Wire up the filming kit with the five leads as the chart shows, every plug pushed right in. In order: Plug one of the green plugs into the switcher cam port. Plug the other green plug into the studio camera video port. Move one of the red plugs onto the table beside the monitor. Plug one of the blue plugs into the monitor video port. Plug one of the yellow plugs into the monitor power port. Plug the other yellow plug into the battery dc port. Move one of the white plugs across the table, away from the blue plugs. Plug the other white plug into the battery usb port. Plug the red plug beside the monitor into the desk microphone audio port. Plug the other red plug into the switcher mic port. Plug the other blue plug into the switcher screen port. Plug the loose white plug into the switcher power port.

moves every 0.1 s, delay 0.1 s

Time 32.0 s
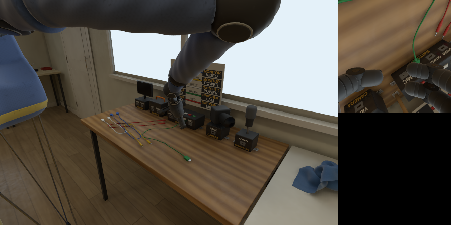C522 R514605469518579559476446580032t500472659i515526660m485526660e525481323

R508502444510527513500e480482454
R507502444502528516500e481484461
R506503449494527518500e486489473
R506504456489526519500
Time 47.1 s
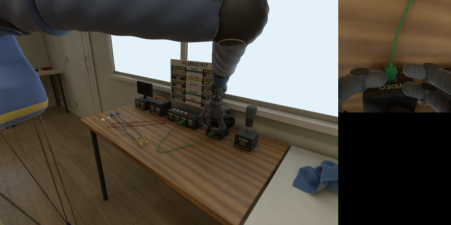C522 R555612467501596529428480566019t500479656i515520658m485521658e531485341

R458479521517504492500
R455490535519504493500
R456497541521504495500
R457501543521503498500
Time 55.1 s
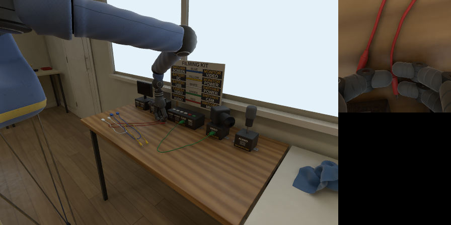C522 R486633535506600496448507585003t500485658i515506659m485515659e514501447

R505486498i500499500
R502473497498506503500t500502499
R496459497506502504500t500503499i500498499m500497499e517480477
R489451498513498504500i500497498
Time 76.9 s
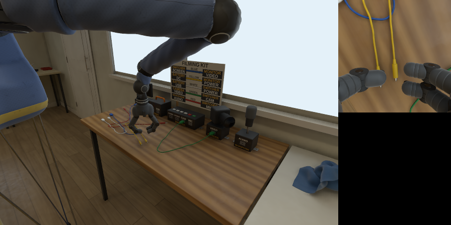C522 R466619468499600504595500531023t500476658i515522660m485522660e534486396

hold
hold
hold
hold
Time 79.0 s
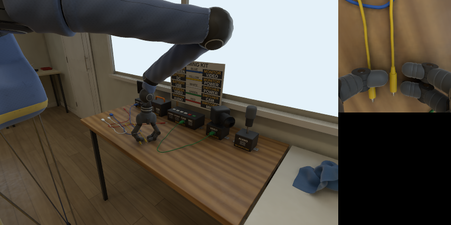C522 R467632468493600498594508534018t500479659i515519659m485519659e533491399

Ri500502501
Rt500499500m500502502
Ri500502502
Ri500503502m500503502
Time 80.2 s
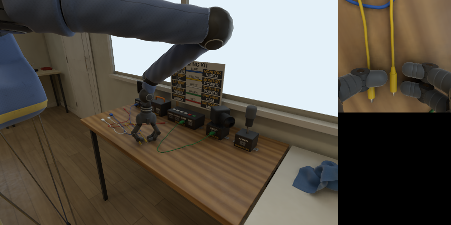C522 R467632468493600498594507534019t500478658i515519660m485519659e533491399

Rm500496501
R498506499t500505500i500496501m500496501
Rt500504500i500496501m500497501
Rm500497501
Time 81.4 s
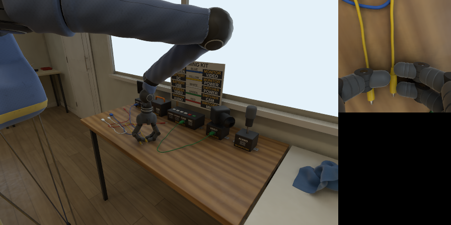C522 R468633468493600498594507534005t500483658i515508658m485513657e533491399

Rt500514492i500491496m500490497
Rt500511494i500493497m500492498
Rt500508496i500494498m500494499
Rt500506497i500496499m500496500
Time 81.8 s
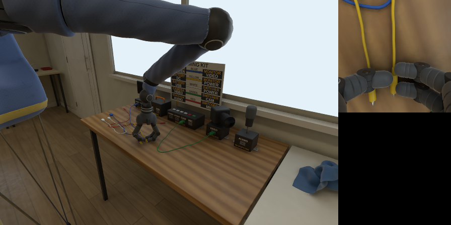C522 R468633468493600498594508534002t500486657i515509658m485512657e533491399

Rt500504499i500498500m500498501
Rt500502500i500500501m500500502
hold
R498502498
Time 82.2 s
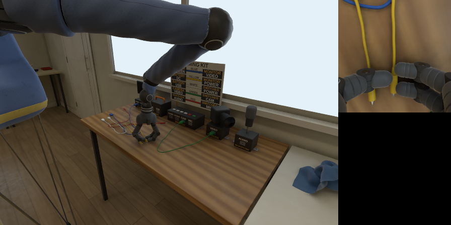C522 R467633468493600498594508534003t500485657i515509658m485513657e533491399

R498500498
R498494498t500502499
R498487498
R498479499502501500500t500502499i500498500m500498500
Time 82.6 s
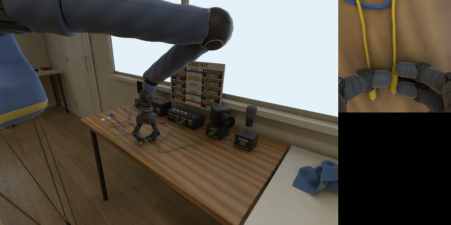C522 R467631468492600498594508534003t500486658i515510659m485513659e534490398

R499473499504503499500t500503499
R498467500510508499500i500497499m500497499
R497462504517514500500t500504499i500496499
R494461510522522502500t500504498i500495498m500496499
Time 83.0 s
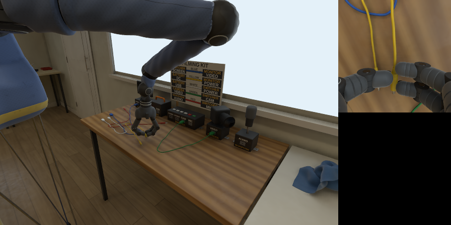C522 R467619468494599509596504526003t500486658i515510660m485513659e535486383

R491462520526528506500t500505497e500498434
R489468530527532513500t500506497i500494497m500495498e496501441
R488477537525535520500
R487484542522538527500t500507496m500495497
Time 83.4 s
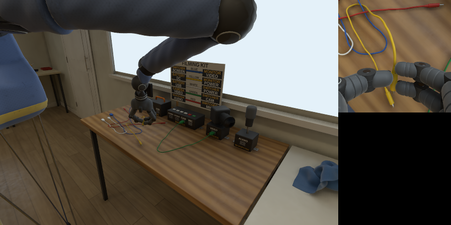C522 R463605480495589546598514485002t500486658i515509660m485512660e535487363

R487487545517541534500
R487488544510539537500t500508496i500493496m500494497
R487490539504533534500
R488491536499528531500t500509495i500492496m500493497e501504525
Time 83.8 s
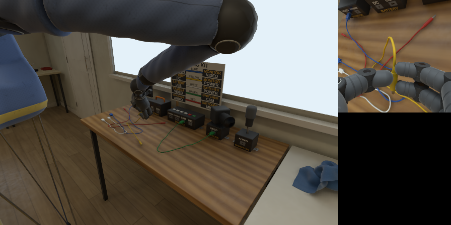C522 R458599499490574566558559443002t500486659i515510660m485512660e535492366

R487492535497527530500e501503529
R487494535495527530500t500510494i500491495m500492496e499505532
R486497534494527530500e499507531
R486499535493527530500t500511493i500490494m500491495e497510532
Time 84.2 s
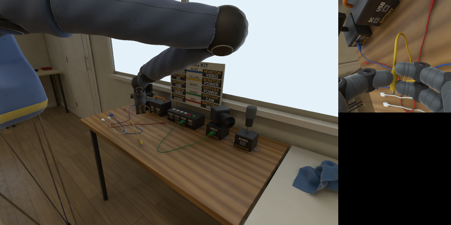C522 R453597514484572567500568427002t500486659i515510661m485512660e535494381

R485502536493528531500e496511533
R484505536492529532500
R483506537491529533500t500513493i500489494m500490495
R483508536490529533500
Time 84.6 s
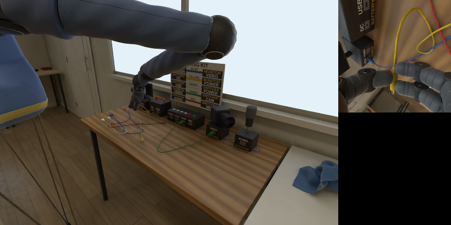C522 R447599531479571567441545433002t500486659i515510661m485512660e532500396

R483509535488529531500t500514492i500488493m500489494
R484508533486528529500
R483508532485528527500t500515490i500486492m500487493
R484508533481528523500e482523542
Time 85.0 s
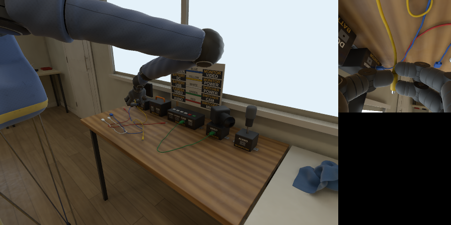C522 R441603546474573564407498464002t500487659i515510661m485512660e528508412

R483509535476528519500e473538549
R484509534474528516500t500516489i500485491m500486492e467539554
R486510530474527510500e465520563
R488510528474524504500
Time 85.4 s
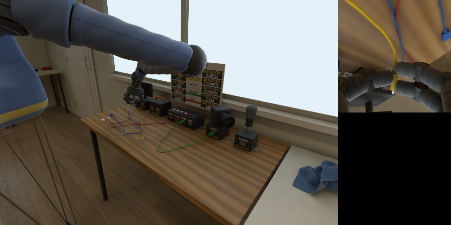C522 R434608561475584547407466511001t500487659i515509661m485512660e515521435

R490511527475521501500e459489575
R494514523476519498500e458475574
R499516520477518495500e454470572
R503516517480515493500e452480562
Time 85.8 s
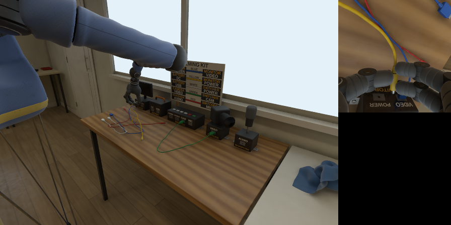C522 R432616571483596521417475550001t500487660i515509661m485512660e498513465

R506517513484511493500e456488549
R508515509490506495500e468488534
R508510508496502497500e481491520
R506505505e491496509
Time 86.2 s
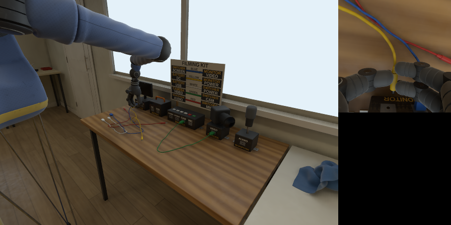C522 R435623576492600502424492565001t500487660i515509661m485512660e485508480

R504502503e494501506
R502499502
hold
hold
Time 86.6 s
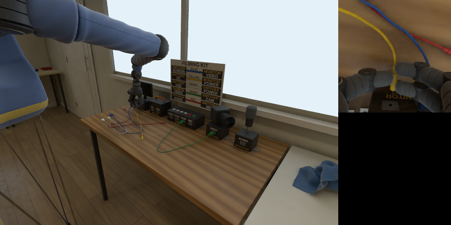C522 R437624578492600502424493564001t500487660i515509661m485512660e485508481

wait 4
R499498499
hold
hold
hold
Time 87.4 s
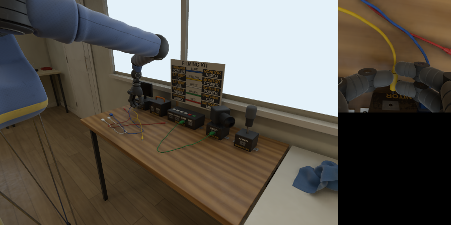C522 R437624577492600502424493564001t500487660i515509661m485512660e485508480

R500498500500501500500
R502498502500502499500
R503498503501503499500
R502498503501503499500
R502498503501502499500
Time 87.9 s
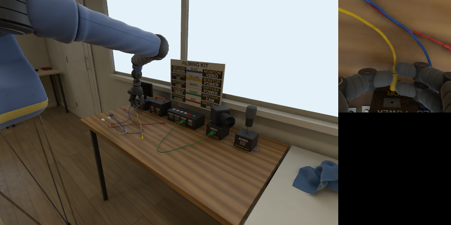C522 R438624578493600503426493567001t500487660i515509661m485512660e485508480

R502497504501502499500
R502497504501502499500
R502498503
R503499503
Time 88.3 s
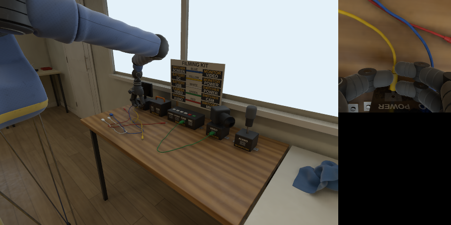C522 R439624580494600505428493569001t500487660i515509661m485512660e484508481

R503499504
R503498504
R503498503
R504498504
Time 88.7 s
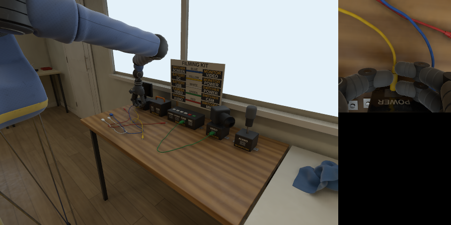C522 R441624582494600504428493569001t500487660i515509661m485512660e484507482

R505498505
R499499499
hold
hold
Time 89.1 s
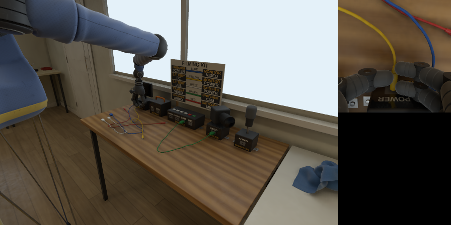C522 R441624582495600505428493569001t500487660i515509661m485512660e484508482

R498498498
hold
hold
hold
R500498499
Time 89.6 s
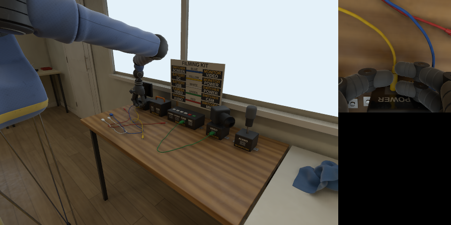C522 R441624582495600505428493569001t500487660i515509661m485512660e484507481

R501498501
R502498502
R504498504
R505498505
R505498505
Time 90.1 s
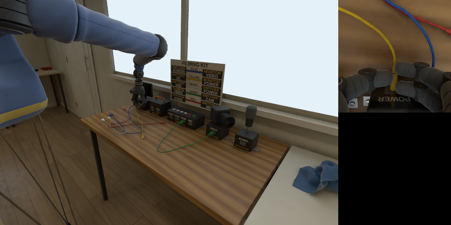C522 R442624583494600504427493568001t500487660i515509661m485512660e483508482

R505498505
hold
hold
R502498502
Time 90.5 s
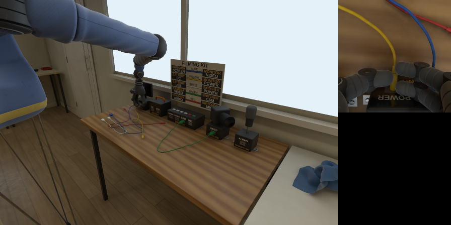C522 R442624583495600505427493568001t500487660i515509661m485512660e483508482

R500498500t500517489
R499498499t500511492i500491494m500491495
Rt500501496i500502497m500500498
Rt500493499i500509499m500507500
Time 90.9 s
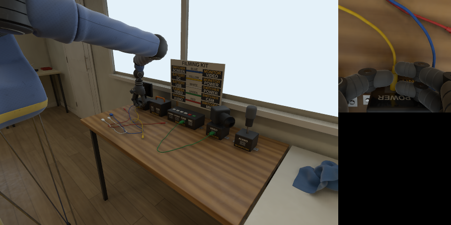C522 R442624583495600505427493568001t500487660i515509661m485512660e484508482

Rt500492499i500511499m500508500
R500497500t500492501m500508501
Rt500497500i500504500m500506500
Rm500505500
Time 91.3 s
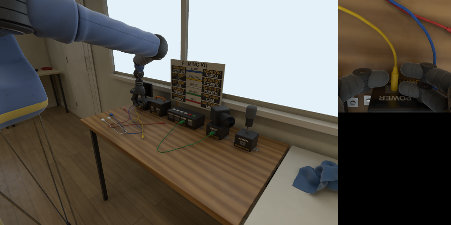C522 R442624583495600505427493568018t500479658i515519660m485519660e484508482

hold
R499495501m500503501
R498492500t500498500i500502500m500504501
R496487497
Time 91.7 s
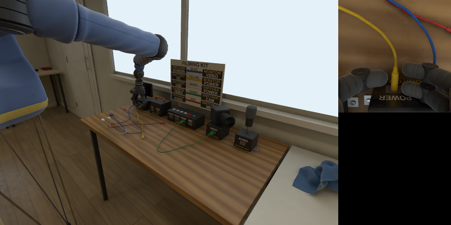C522 R442623583495600505427493568020t500479658i515520660m485522660e484507482

R494482494m500503501
R491477490503498501500m500499500
R489474487507495502500m500498500e524491481
R490473481513491503500e539486466
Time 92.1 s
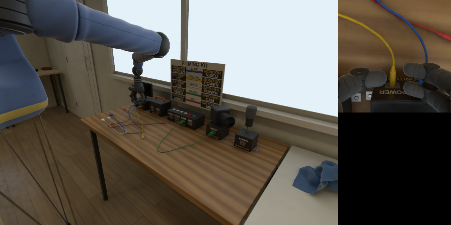C522 R439615580494599508426490567024t500477658i515522660m485524660e491503476

R491473475517487504500m500498500
R496479469520483504500
R502488467521481502500
R505494465521480500500
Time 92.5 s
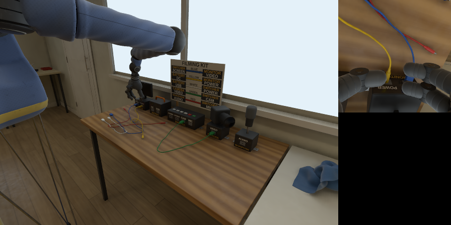C522 R437606569486594531415473545023t500477658i515522660m485522660e511502452

R506496465522478496500
R507499465523476491500e532509431
R509500465523475489500e527507432
R509501465521475486500
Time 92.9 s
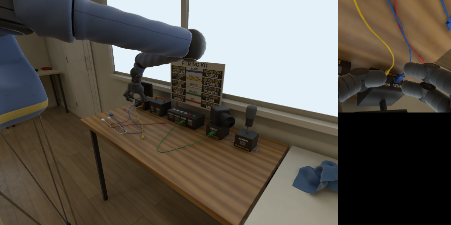C522 R439604555480582554404474505023t500477658i515522660m485522660e525505424

R509501466519474482500
R509502466517474479500
R510501465514473476500
R510501462512471472500e509490463
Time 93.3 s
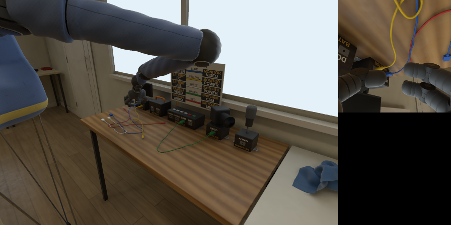C522 R444605540479573565407506464023t500477658i515522660m485522660e530505403

R509501461510471470500
R509501461509471470500
R510500462508472469500
R510499463507472470500
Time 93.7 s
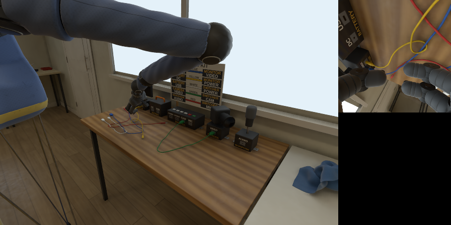C522 R449605524482572567443548433023t500477658i515522660m485522660e533500389

R509500463506473470500
R509500464506473470500e502492467
R508500464506473470500e502490467
R508500465505474471500
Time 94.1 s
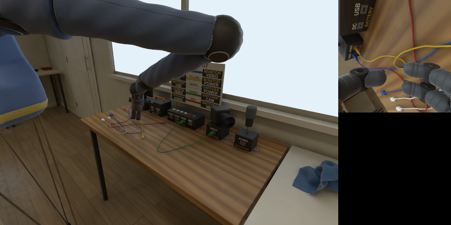C522 R453606508487573568501568427023t500477658i515522660m485522660e534496375

R509501465503473470500
R510502461499468466500
R510503459495464463500
R508507465488462466500
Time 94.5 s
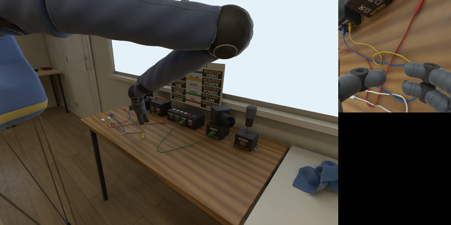C522 R457607491493576564562554443023t500477658i515522660m485522660e534492362

R506511473481463471500e503486529
R504515483477467477500e503485558
R503518490474470483500e500493572
R502517496472474488500e495499581
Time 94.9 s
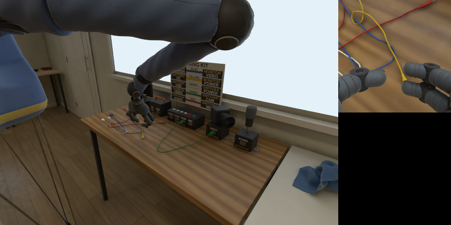C522 R460613480497592540597512480023t500477658i515522660m485522660e535488381

R500515500472478492500
R499510502477484495500
R499505502483490497500
R499501501490495498500
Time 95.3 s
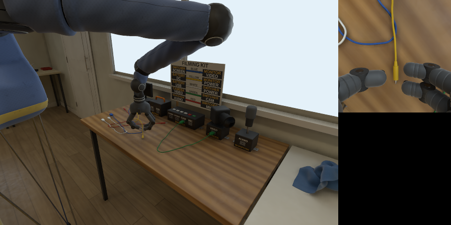C522 R461620478499600506600501508023t500477658i515522660m485522660e532487408

hold
hold
hold
hold
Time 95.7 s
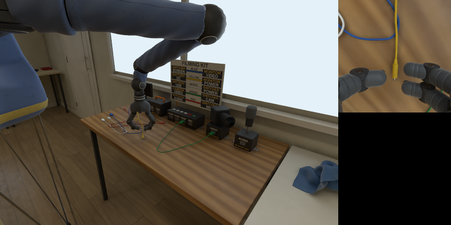C522 R461620478500600500599500511023t500477658i515522660m485522660e531487412

R498499501
R497499501
hold
hold
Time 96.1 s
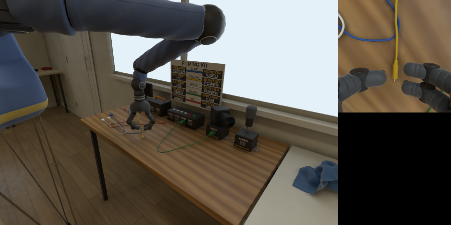C522 R461620479500600500599500511023t500477658i515522660m485522660e531487413

R499503499
R500508499500499500500
R501514498500499499500
R503517496
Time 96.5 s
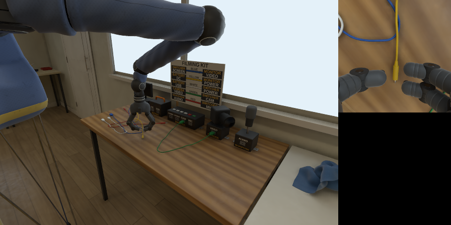C522 R461623479500600500599500511023t500477658i515522660m485522660e531489413

R502518496
R500516498
R499513499
R499509500
